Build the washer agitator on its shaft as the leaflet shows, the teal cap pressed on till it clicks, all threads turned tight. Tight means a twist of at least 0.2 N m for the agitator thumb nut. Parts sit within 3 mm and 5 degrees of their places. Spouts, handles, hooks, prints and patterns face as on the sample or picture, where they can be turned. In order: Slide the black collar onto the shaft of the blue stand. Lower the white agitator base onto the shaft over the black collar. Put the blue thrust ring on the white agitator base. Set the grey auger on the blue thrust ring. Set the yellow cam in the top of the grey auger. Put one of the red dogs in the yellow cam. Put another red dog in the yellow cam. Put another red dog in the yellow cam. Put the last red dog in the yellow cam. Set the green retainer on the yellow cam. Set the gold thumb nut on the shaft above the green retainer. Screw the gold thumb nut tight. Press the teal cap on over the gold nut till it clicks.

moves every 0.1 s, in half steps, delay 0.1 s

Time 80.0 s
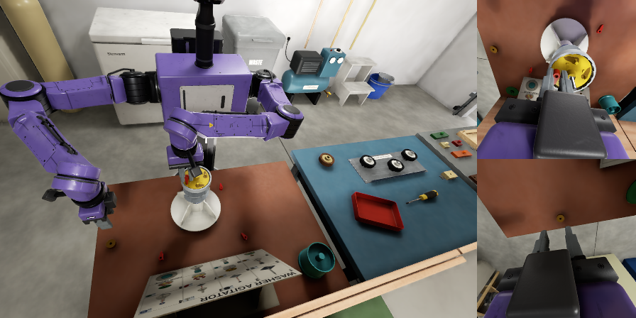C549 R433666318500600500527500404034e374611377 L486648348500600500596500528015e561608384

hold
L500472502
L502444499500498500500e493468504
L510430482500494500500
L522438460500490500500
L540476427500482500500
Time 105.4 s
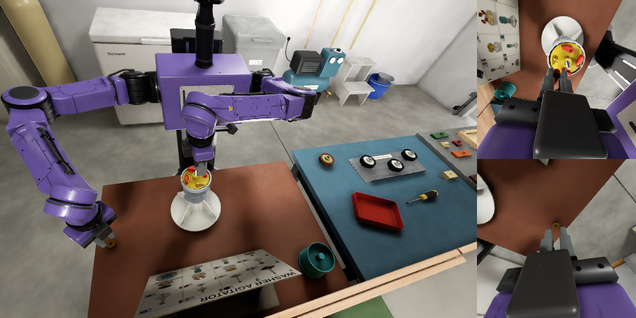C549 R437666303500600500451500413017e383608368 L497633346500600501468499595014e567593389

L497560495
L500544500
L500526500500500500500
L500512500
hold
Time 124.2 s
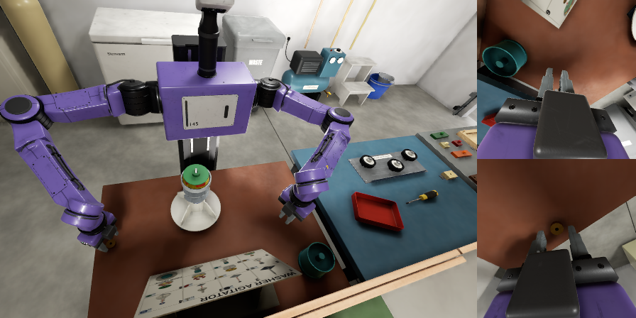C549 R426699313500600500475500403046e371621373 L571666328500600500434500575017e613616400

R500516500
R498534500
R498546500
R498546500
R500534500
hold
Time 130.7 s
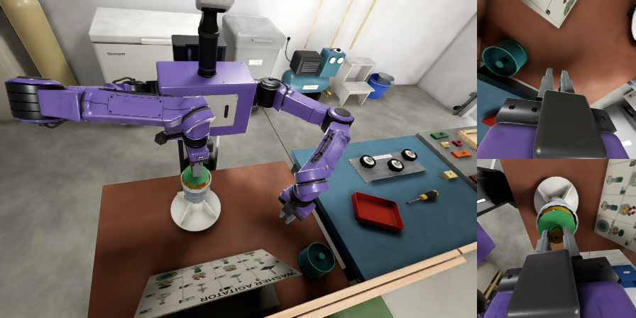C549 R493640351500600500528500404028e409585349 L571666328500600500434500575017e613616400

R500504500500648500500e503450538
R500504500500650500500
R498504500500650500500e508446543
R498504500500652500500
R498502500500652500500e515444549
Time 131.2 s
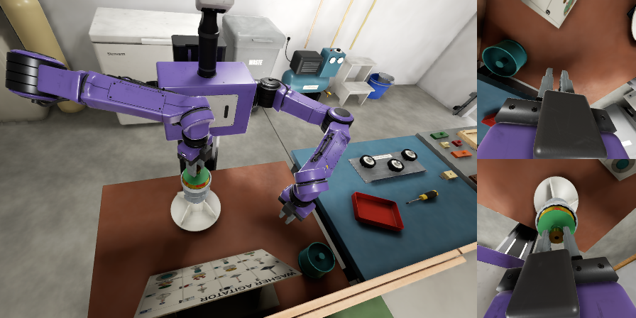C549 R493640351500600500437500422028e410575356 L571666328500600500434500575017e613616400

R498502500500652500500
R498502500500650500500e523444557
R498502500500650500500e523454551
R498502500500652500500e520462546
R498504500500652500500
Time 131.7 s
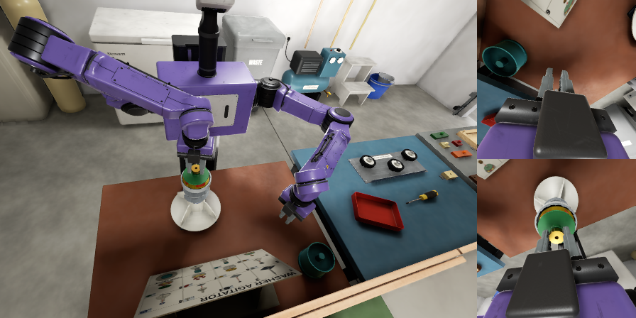C549 R493640351500600500401500511028e413564367 L571666328500600500434500575017e613616400

R498502500500648500500e531456559
R498502500500630500500
R498502500500608500500
R498502500500570500500
R498502500500538500500
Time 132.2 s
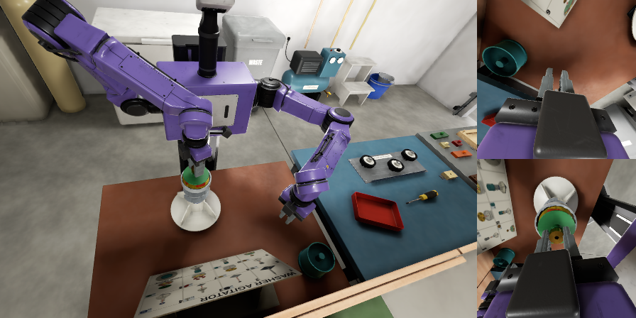C549 R493640351500600500449500586028e419556377 L571666328500600500434500575017e613616400

R498502500500516500500
hold
hold
hold
R498502500500468500510e485514478
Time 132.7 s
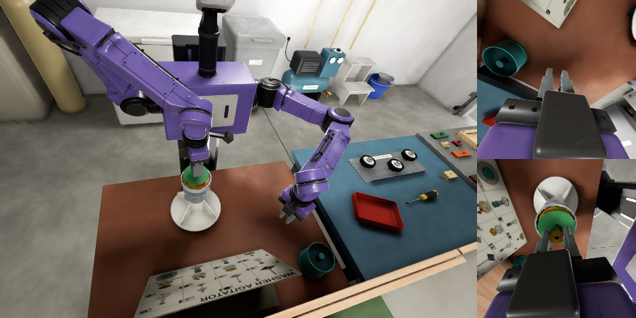C549 R493640351500600500464500593028e421554380 L571666328500600500434500575017e613616400

R498504500500434500500
R498502500500394500500e465540440
R500500498500370500500
R500500500500356500500e463554430
R500500500500352500500
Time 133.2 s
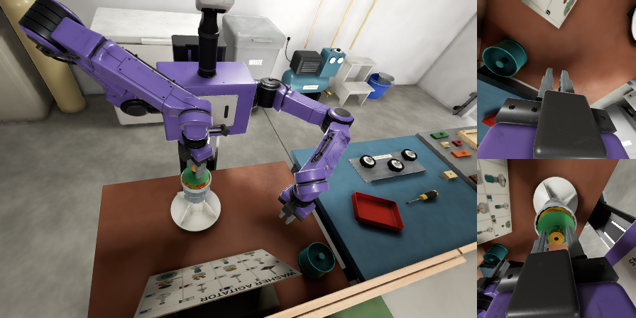C549 R493641351500600500434500575038e416559373 L571666328500600500434500575017e613616400

R500500500500350500500e471560433
R500500500500348500500
R500500500500348500500e480562440
R500500500500348500500
R500500498500348500500e487562450
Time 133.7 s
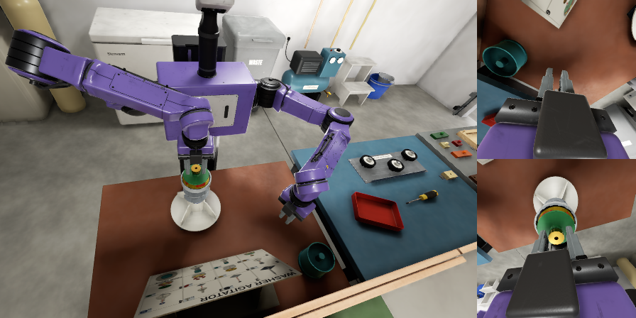C549 R493641351500600500403500475038e411570361 L571666328500600500434500575017e613616400

R500500500500348500500
R500500500500348500500e494560455
R500500500500348500500
R500500500500348500500e499558461
R500500500500348500500
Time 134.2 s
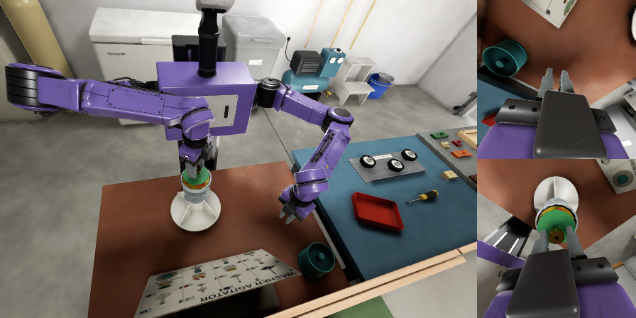C549 R493641351500600500471500404038e409581351 L571666328500600500434500575017e613616400

R500500500500348500500e504560466
R500500500500348500500
R500500500500348500500e507560469
R500500500500348500500
R500500500500348500500e510558474
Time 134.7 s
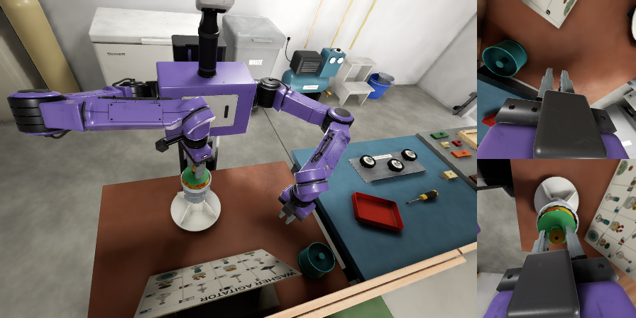C549 R493641351500600500559500419038e409592345 L571666328500600500434500575017e613616400

R500500500498348500500
R500500500500346500500e514562477
R500500500500346500500
R500502500500346500500
R500502500500348500500e519560482
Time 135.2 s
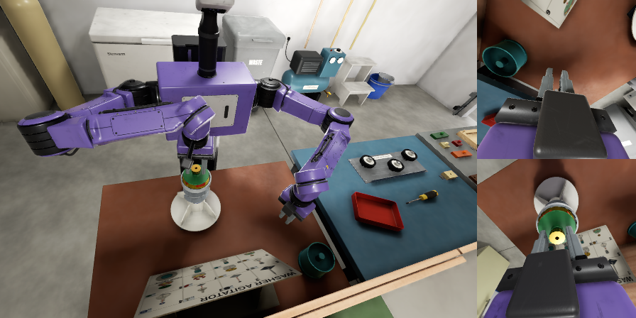C549 R493641351500600500600500508038e412604340 L571666328500600500434500575017e613616400

R500500500500348500500
R500500500500348500500
R500500500500348500500e514538491
R500500500500352500500e507522496
R500500500500368500500e507512498
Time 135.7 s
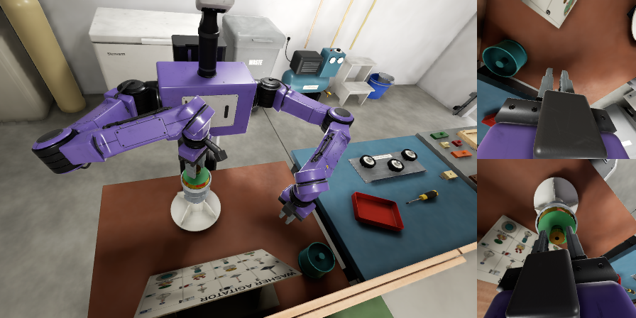C549 R493641351500600500535500594038e415614337 L571666328500600500434500575017e613616400

R500500500500392500500e502508499
R500500500500430500500
R500500500500462500500
hold
hold
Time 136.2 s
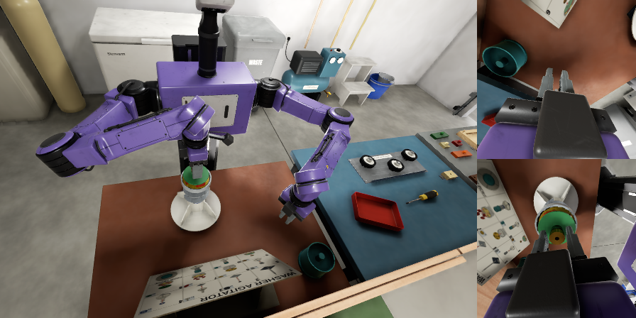C549 R493641351500600500471500596038e416616337 L571666328500600500434500575017e613616400

hold
hold
R500500500500532500462
R500500500500566500500
R500500500500606500500
R500500500500630500500
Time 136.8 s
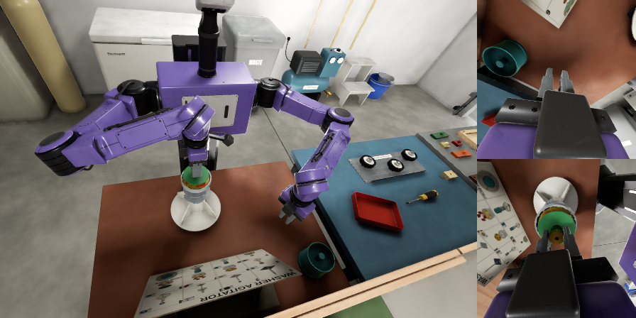C549 R493641351500600500478500598028e416615337 L571666328500600500434500575017e613616400

R500500500500646500500e480442516
R500500500500652500500
R500500500500654500500
R500500500500652500500e485444521
R500500500500652500500
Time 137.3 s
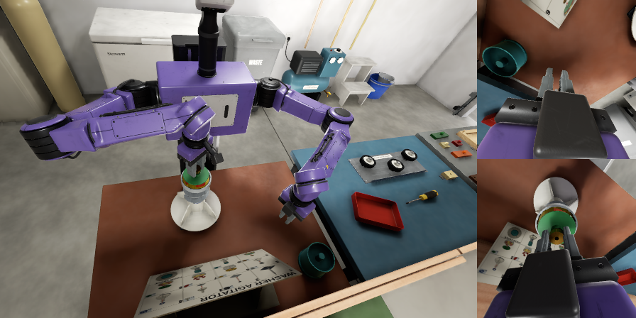C549 R493641351500600500557500582028e412603340 L571666328500600500434500575017e613616400

R500500500500654500500
R498500500500654500500e492442527
R498500500500654500500
R498500500500654500500e495448528
R498500500500654500500
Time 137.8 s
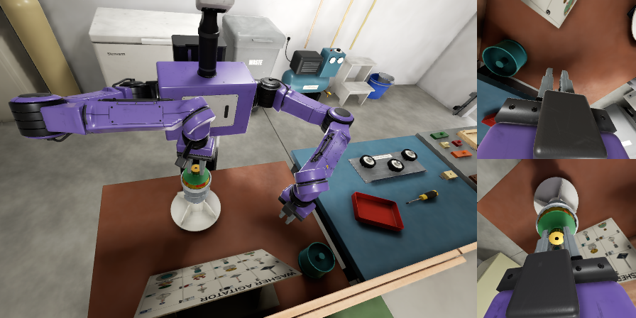C549 R493641351500600500599500483028e409592345 L571666328500600500434500575017e613616400

R498500500500654500500
R498500500500654500500e502444535
R498500500500654500500
R498500500500654500500
R498500500500652500500e508442543
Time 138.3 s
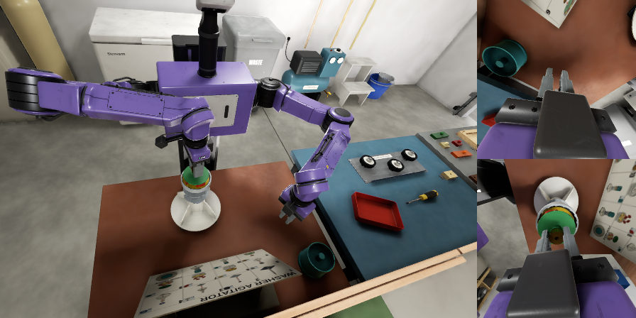C549 R493641351501600500536500407028e409581352 L571666328500600500434500575017e613616400

R498500500500652500500
R498500500500652500500e514446546
R498500500500654500500
R498500500500654500500e519444556
R498500500500654500500
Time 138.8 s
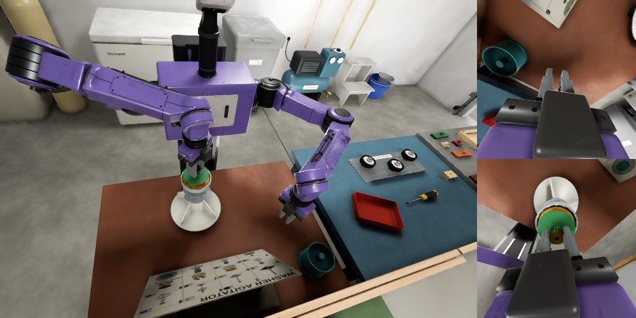C549 R493641351500600500439500421028e411570361 L571666328500600500434500575017e613616400

R498500500500654500500e519458548
R498500500500654500500e513474530
R498500500500654500500e505488514
R498500500500654500500e511482523
R498500500500654500500
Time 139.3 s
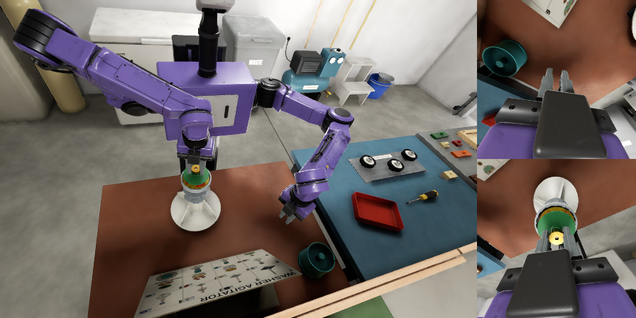C549 R493641351500600500401500512028e415562369 L571666328500600500434500575017e613616400

R498500500500650500500e531458559
R498500500500632500500
R498500500500608500500
R498500500500572500500
hold
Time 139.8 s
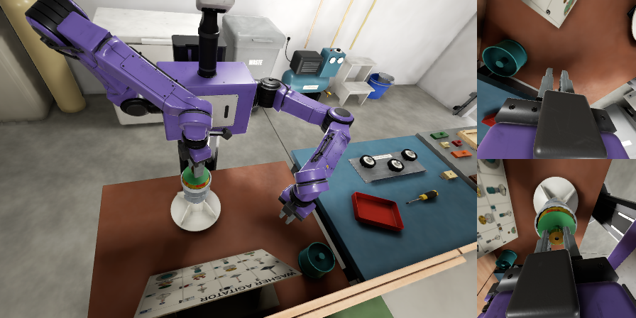C549 R493641351500600500452500588028e420555379 L571666328500600500434500575017e613616400

hold
hold
hold
hold
R500500500500468500510e485512478
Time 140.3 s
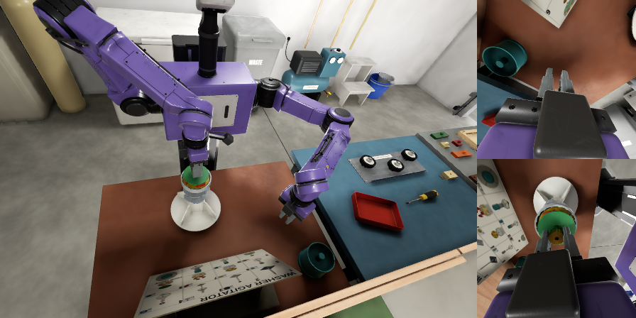C549 R493641351500600500468500595028e422554382 L571666328500600500434500575017e613616400

R500500500500434500500
R500500500500394500500e463536440
R498500500500370500500
R500500500500356500500e460552427
R500500500500352500500
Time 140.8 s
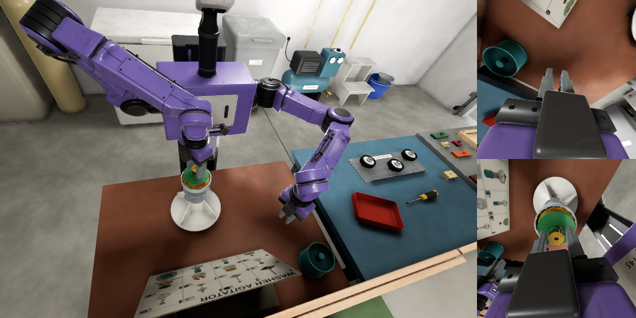C549 R493641351500600500430500572038e418558374 L571666328500600500434500575017e613616400

R500500500500350500500e467560430
R500500498500348500500
R500500498500348500500e478562439
R500500498500348500500
R500500500500350500500e485562449
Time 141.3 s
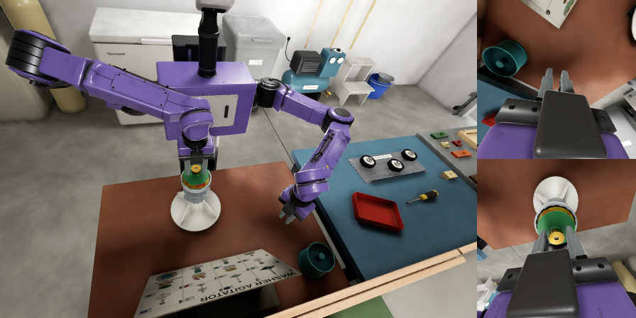C549 R493641351500600500405500469038e412569361 L571666328500600500434500575017e613616400

R500500500500348500500
R500500500500348500500e490560454
R500500500500348500500
R500500500500348500500e497558460
R500500500500348500500
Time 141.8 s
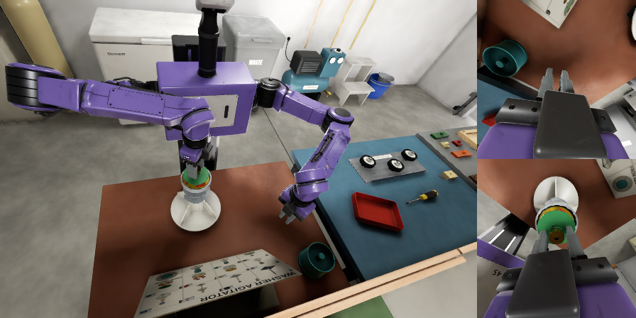C549 R493641351500600500467500406038e409580352 L571666328500600500434500575017e613616400

R500500500500348500500e500560465
R500500500500350500500
R500500500500348500500e506558468
R500500500500348500500
R500500500500348500500e509560471
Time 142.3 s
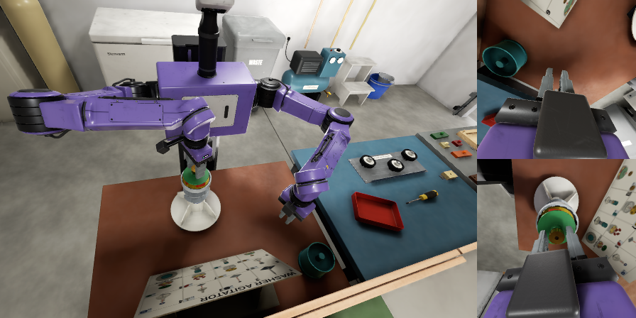C549 R493641351500600500571500429038e409591346 L571666328500600500434500575017e613616400

R500500500500348500500
R500500500500348500500
R500500500500348500500e513558479
R500500500500348500500
R500502502500348500500e517566479
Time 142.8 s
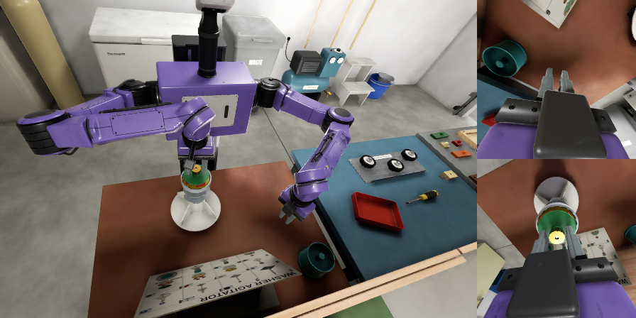C549 R493641351500600500597500524038e411602341 L571666328500600500434500575017e613616400

R500502500500348500500
R500502500500348500500
R500500500500348500500
R500500500500352500500e514532493
R500500500500370498500
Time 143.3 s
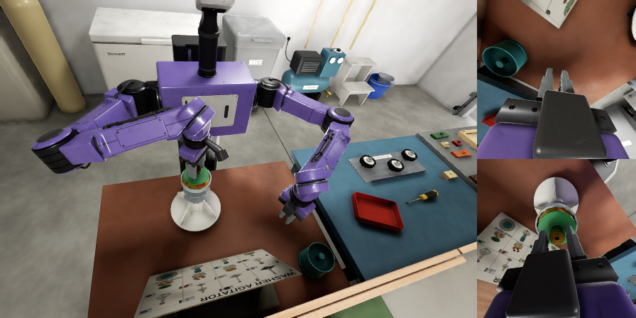C549 R493641351500600500540500592038e415613337 L571666328500600500434500575017e613616400

R500500500500394500500e498504500
R500500500500430500500
hold
hold
hold
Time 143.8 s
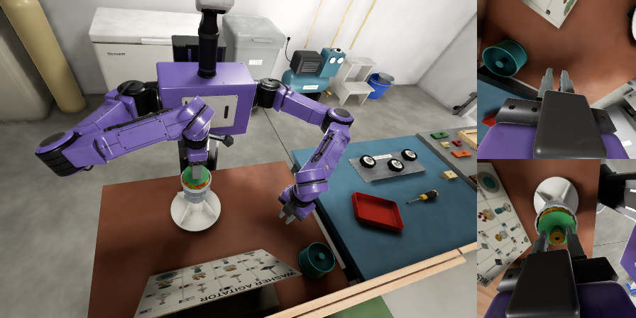C549 R493641351500600500473500596038e416616337 L571666328500600500434500575017e613616400

hold
hold
R500500502500532500462
R500500502500564500500
R500500500500602500500
R500500500500628500500e481450512
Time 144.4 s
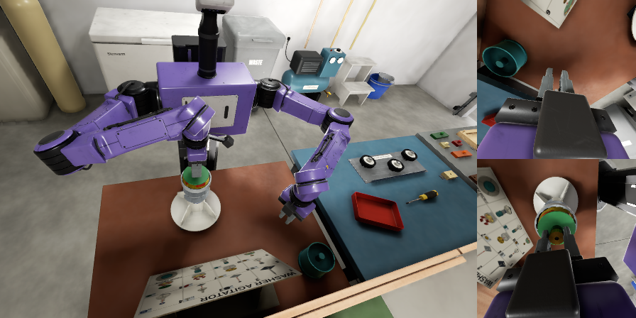C549 R493641351500600500484500599028e415614337 L571666328500600500434500575017e613616400

R500500500500642500500
R500500500500650500500
R500500500500650500500e483440521
R500500500500652500500
R498500500500652500500e486446523
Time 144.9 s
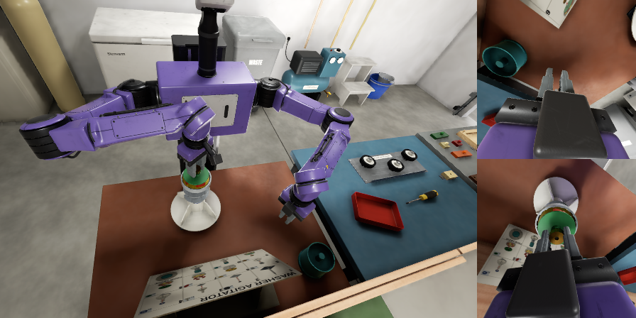C549 R493641351500600500568500573028e412603340 L570666328500600500434500575017e613616400

R498500500500652500500
R498500500500650500500e492446525
R498500500500650500500
R498500500500650500500e495446528
R498500500500652500500
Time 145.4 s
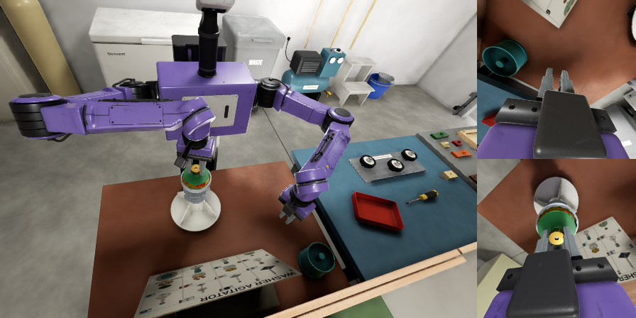C549 R493641351500600500598500481028e409592345 L571666328500600500434500575017e613616400

R498500500500652500500e498446533
R498500500500652500500
R498500500500650500500e504446536
R498500500500650500500
R498500500500650500500e507446541
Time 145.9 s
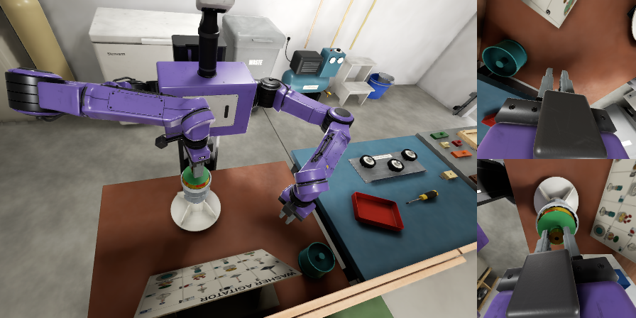C549 R493641351500600500545500411028e409581351 L571666328500600500434500575017e613616400

R498500500500650500500
R498500500500652500500e514444546
R498500500500652500500
R498500500500652500500e518444554
R498500500500650500500
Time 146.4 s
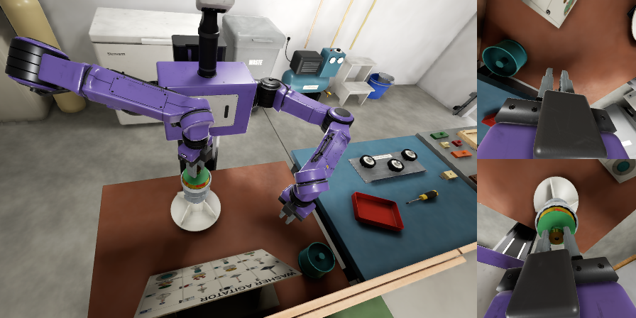C549 R493641351500600500448500415028e411570360 L571666328500600500434500575017e613616400

R498500500500650500500e520454552
R498500500500650500500e514470536
R498500500500652500500e508486518
R498500500500652500500e508484518
R498500500500652500500
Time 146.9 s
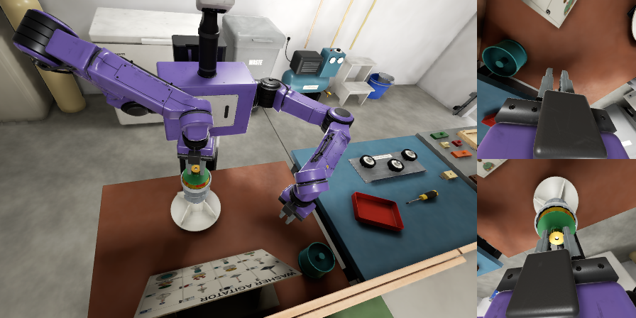C549 R493641351500600500400500509028e415562369 L571666328500600500434500575017e613616400

R498500500500648500500e529460552
R498500500500630500500
R498500500500606500500
R498500500500570500500
hold
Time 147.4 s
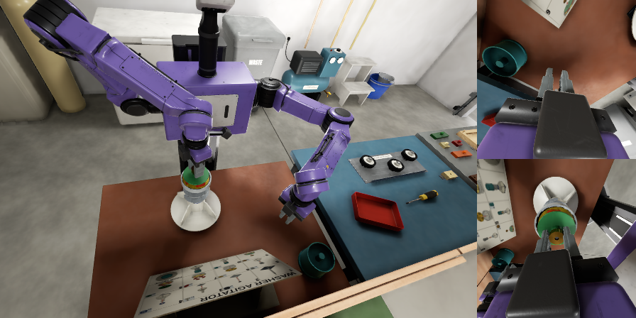C549 R493641351500600500448500585028e420556377 L571666328500600500434500575017e613616400

hold
hold
hold
hold
R498500500500468500510e485514478
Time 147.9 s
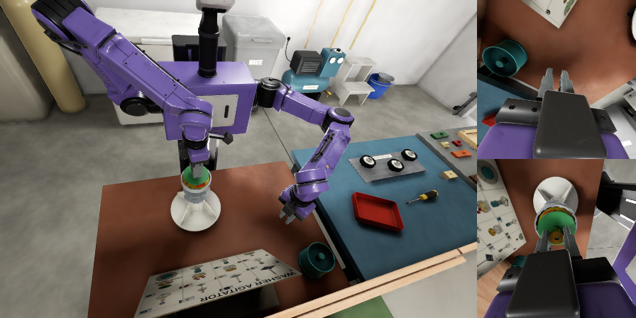C549 R493641351500600500463500593028e421554380 L571666328500600500434500575017e613616400

R498500500500436500509
R500500500500398500500e464536444
R500500500500376500500
R500500500500364500500e463552431
R500500500500358500500
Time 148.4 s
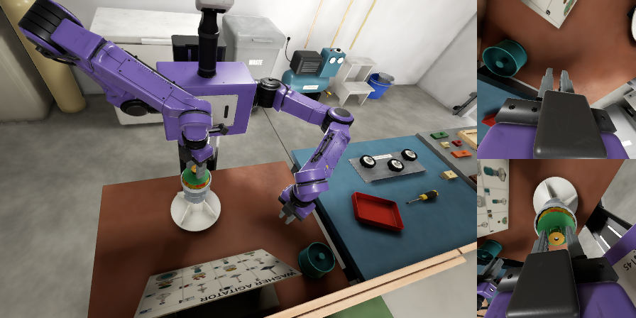C549 R493641351500600500428500569037e417558374 L571666328500600500434500575017e613616400

R500500500500356500500e468558435
R500500500500356500500
R500500500500356500500e479558442
R500500500500356500500
R500500498500354500500e485558449
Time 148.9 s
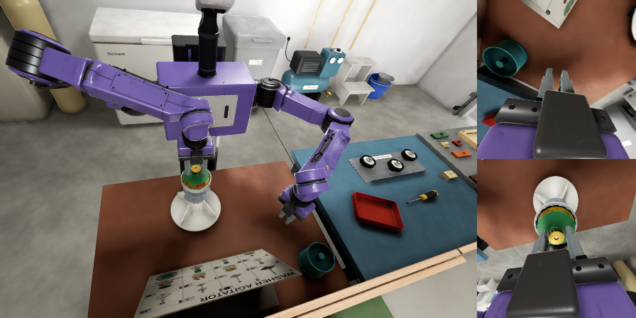C549 R493641351500600500404500471037e412569362 L571666328500600500434500575017e613616400

R500500500500354500500
R500500500500354500500e492558457
R500500500500356500500
R500500500500356500500e497558460
R500500500500356500500
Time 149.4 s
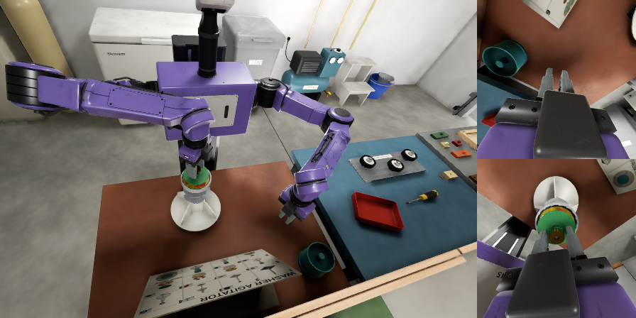C549 R493641351500600500462500408037e409580353 L571666328500600500434500575017e613616400

R500500500500354500500e500556465
R500500500500354500500
R500500500500354500500e505556470
R500500500500354500500
R500500500500356500500e508556473
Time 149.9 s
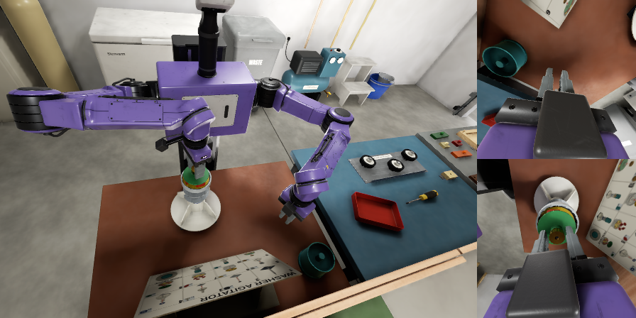C549 R493641351500600500563500422037e409590346 L571666328500600500434500575017e613616400

R500500500500356500500
R500500500500356500500e510558476
R500500500500354500500
R500500500500354500500
R500500500500354500500e515558481
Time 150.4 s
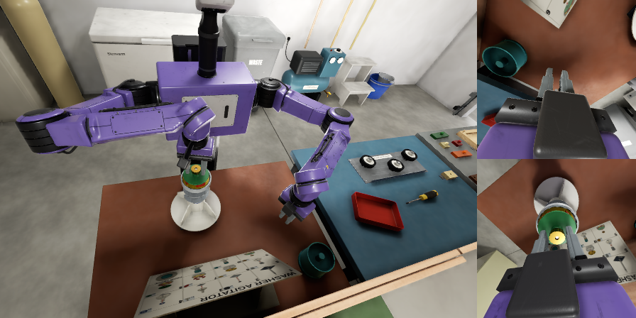C549 R493641351500600500600500508037e411601341 L571666328500600500434500575017e613616400

R500500500500354500500
R500500500500356500500
R500500500500356500500e520562484
R500502500500356500500e519552488
R500502500500354498500e508536494
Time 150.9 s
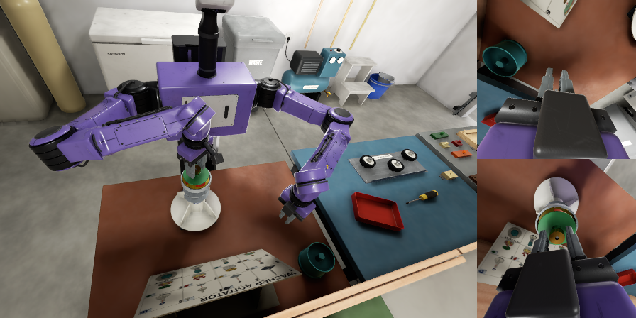C549 R493641351500600500557500582037e414612338 L571666328500600500434500575017e613616400

R500502500500358500500e505516497
R500500500500374500500e502508499
R500498500500398500500e500498500
R500500500500432500500
R500500500
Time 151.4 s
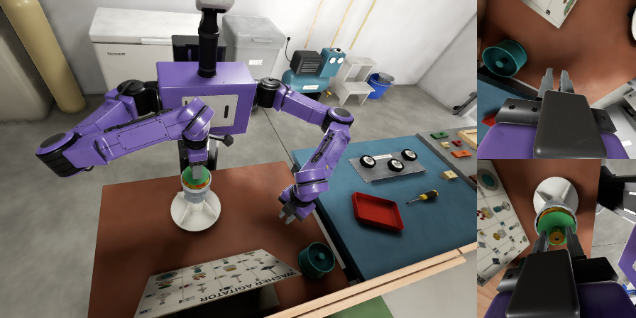C549 R493641351500600500466500594037e416616337 L571666328500600500434500575017e613616400

hold
hold
hold
hold
R500500500500530500463
R500500500500562500500
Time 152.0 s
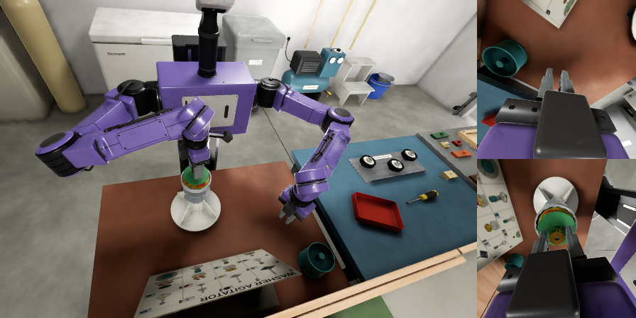C549 R493641351500600500457500590037e416616337 L571666328500600500434500575017e613616400

R500500500500598500500
R500500500500620500500
R500500500500634500500e480444516
R500500500500640500500
R500500500500642500500e483446519
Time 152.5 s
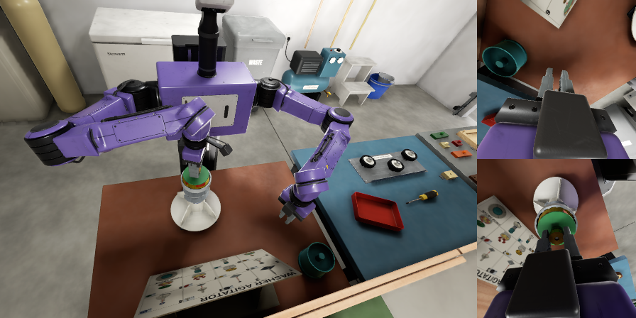C549 R493642351500600500523500597028e413608339 L571666328500600500434500575017e613616400

R500500500500642500500
R500500500500642500500e487448520
R500500500500642500500
R500500500500642500500
R498500500500642500500e492448525
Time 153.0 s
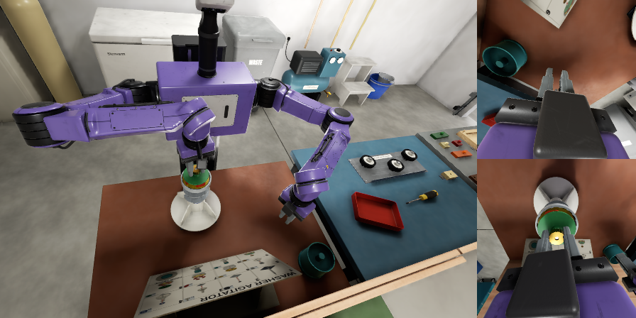C549 R493642351500600500589500546028e410598343 L571666328500600500434500575017e613616400

R498500500500642500500
R498500500500642500500e496452526
R498500500500640500500
R498500500500640500500
R498500500500642500500e500448533
